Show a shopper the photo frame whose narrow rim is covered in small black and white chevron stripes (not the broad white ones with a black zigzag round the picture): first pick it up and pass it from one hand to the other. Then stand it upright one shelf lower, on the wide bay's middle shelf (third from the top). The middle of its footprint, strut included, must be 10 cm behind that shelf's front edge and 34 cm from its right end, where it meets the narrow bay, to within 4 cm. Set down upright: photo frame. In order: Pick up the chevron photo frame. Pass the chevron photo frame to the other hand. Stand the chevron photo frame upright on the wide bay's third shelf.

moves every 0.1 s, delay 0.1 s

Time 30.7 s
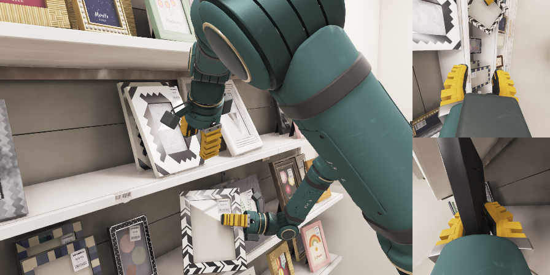C508 R510600531402483486480541589007e595542497 L496528447485579560553557438047e515486334

R471502527
R476503523
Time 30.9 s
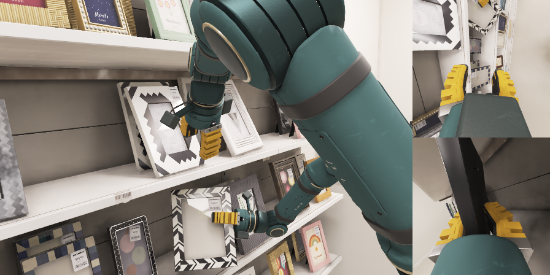C508 R503601537402483486480541589007e591549496 L496528447485579560553557438047e515486334

R484506515
R492508508
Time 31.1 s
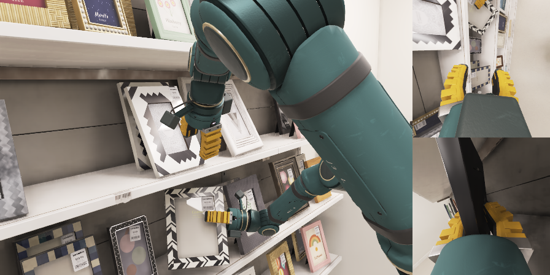C508 R499602541402483486480541589007e588557495 L496528447485579560553557438047e515486334

R497509504
R499508502
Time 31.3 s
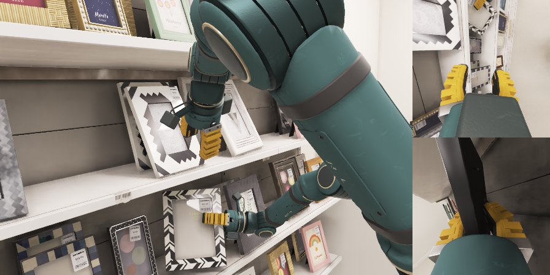C508 R497604542402483486480541589007e586562494 L496528447485579560553557438047e515486334

R500506501
R500503501
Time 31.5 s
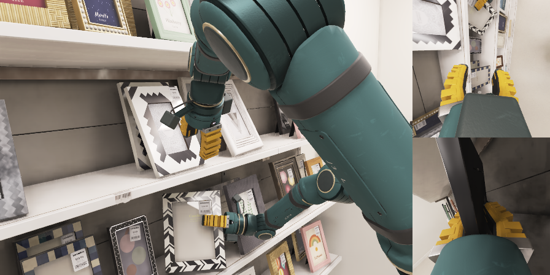C508 R497606543402483486480541589007e586564494 L496528447485579560553557438047e515486334

hold
hold
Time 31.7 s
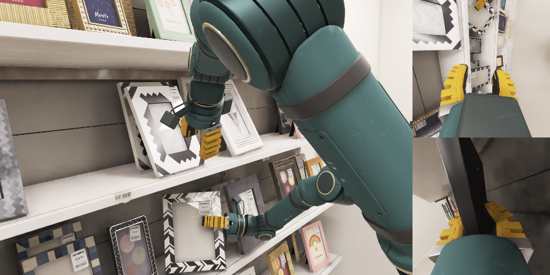C508 R497606543402483486480541589007e586566494 L497528447485579560553557438047e515486334

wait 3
R500501499
hold
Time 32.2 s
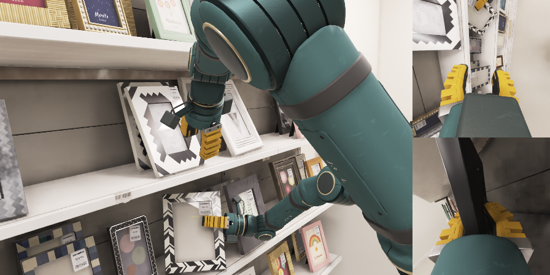C508 R497606543402483486481541589007e586566494 L497528447485579560553557438047e515486334

R500501500
hold
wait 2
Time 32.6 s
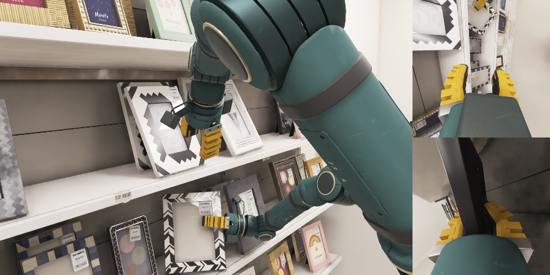C508 R497606543402483486480540589007e586566494 L497528447485579560553557438047e515486334

R500501500500500500540
R500501500500500500540
R500501500499500500540
R500501500499500500540
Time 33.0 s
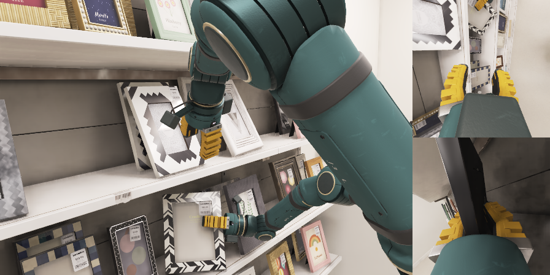C508 R497606543402483486481540590007e586566494 L497528447485579560553557438047e515486334

R500501500500500500538
R500500500
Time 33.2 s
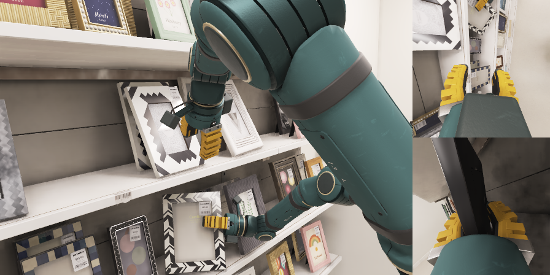C508 R497607543402483487481541589033e586566494 L497528447485579560553557438047e515486334

hold
hold
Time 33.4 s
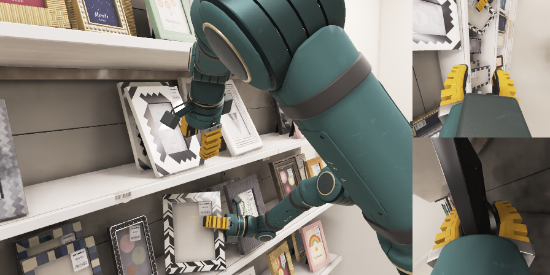C508 R497607543402483486481540589042e586566494 L497528447485579560553557438047e515486334

hold
hold
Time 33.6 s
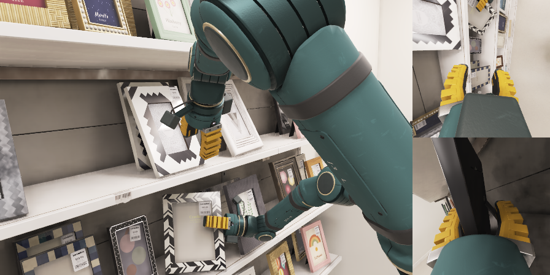C508 R497607543402483486481540589047e586566494 L497528447485579560553557438047e515486334

R501500500500501500500
R503500501500502499500e499490499
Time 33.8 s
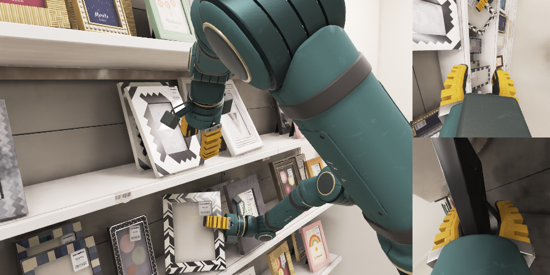C508 R497607543402483486481540589047e586566494 L497528447485579560553557438047e515486334

R509499501500505496500e503477503 Le500501499
R516499501501509493500
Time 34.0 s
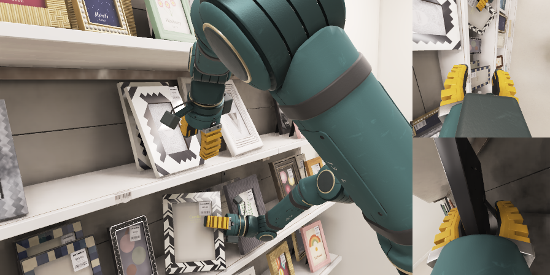C508 R498607543402484488483541590047e586564494 L497528447485579560553557438047e515486334

R523498501501512491500
R526498500501513489500
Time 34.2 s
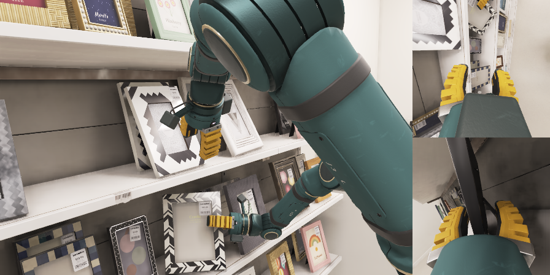C508 R502607543401490496492541591047e588557495 L496528447485579560553557438047e515486334

R528497498501513487500
R530497496500512486500
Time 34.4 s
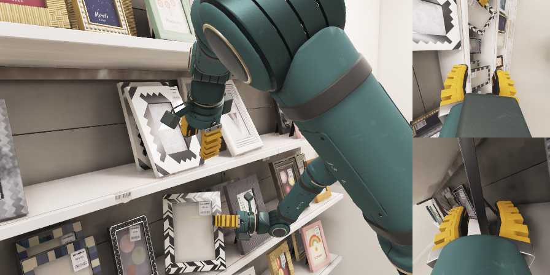C508 R507606543400498505504540592047e591548496 L497528447485579560553557438047e515486334

R532496491499508485500
R535496486498502484500
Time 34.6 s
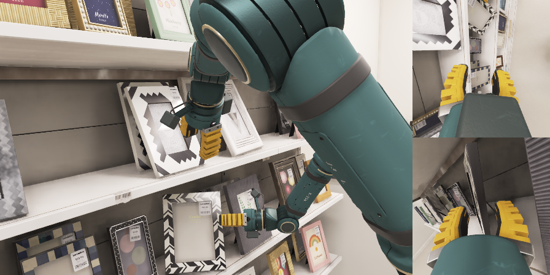C508 R514605542401507514515539591047e595538496 L497528447485579560553557438047e515486334

R537496482497497483500
R538497479496494483500
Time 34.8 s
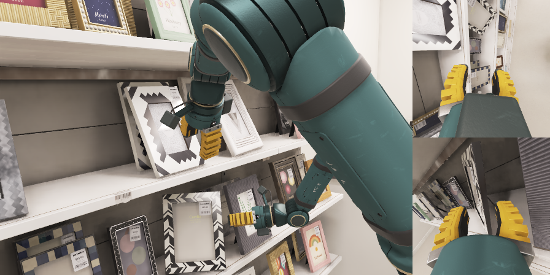C508 R522605539403519514521538590047e599529494 L497528447485579560553557438047e515486334

R537497478496493483500
R536496479495492483500e508468485
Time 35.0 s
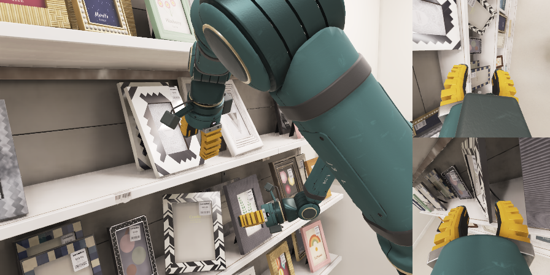C508 R530604535405531510522538590047e602521492 L497528447485579560553557438047e515486334

R530497483496493486500
R519498489497495491500
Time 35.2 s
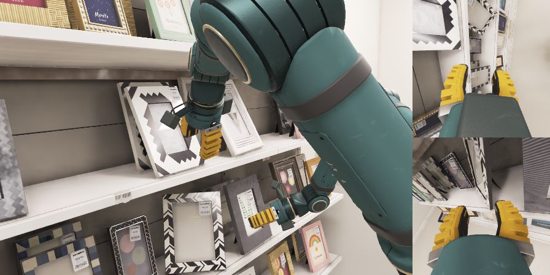C508 R537603531409542504521538590047e604514489 L497528447485579560553557438047e515486334

R508500495
R503500499499499498500
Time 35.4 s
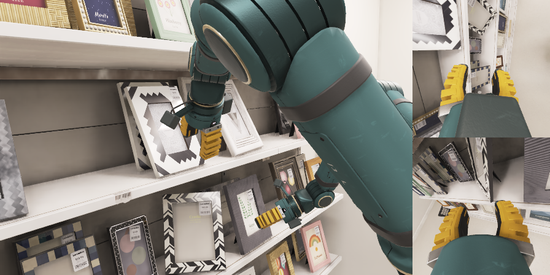C508 R540603529411546501521538590047e605510487 L497528447485579560553557438047e515486334

hold
hold
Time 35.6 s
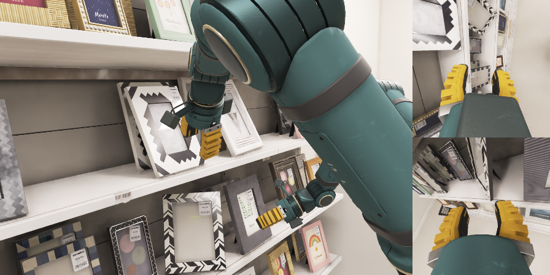C508 R541603529412547501521538590047e605510487 L497528447485579560553557438047e515486334

hold
hold
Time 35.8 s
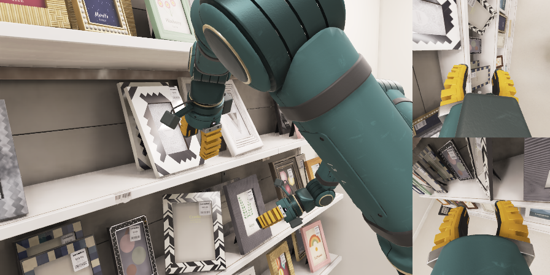C508 R541603529412547501521538590047e605510487 L497528447485579560553557438047e515486334

hold
hold
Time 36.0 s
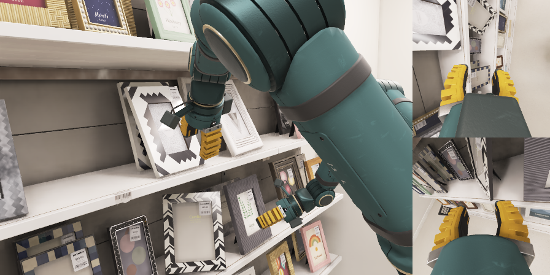C508 R541603529412547501521538590047e605510487 L497528447485579560553557438047e515486334

hold
hold
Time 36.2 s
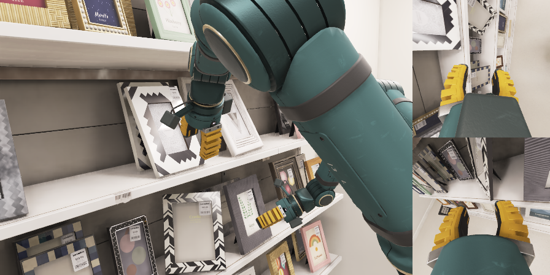C508 R541603529412547501521538590047e605510487 L497528447485579560553557438047e515486334

hold
hold
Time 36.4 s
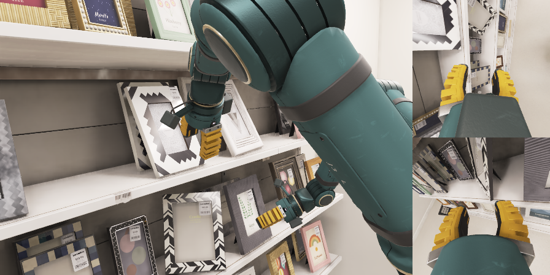C508 R541603529412547501521538590047e605510487 L497528447485579560553557438047e515486334

done
